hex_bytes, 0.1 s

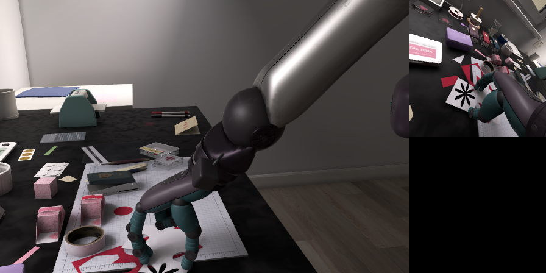R -58 325 474, -2 100 -2, -95 -1 32, 47, tips 14 15 124, 23 75 125, 6 78 125, -10 42 56, -22 42 51. Camera 344, 0 30 95, 100 0 0

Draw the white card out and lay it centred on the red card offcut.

8008008008008008008008007B380080085A8008008408008007F382680D7F381A
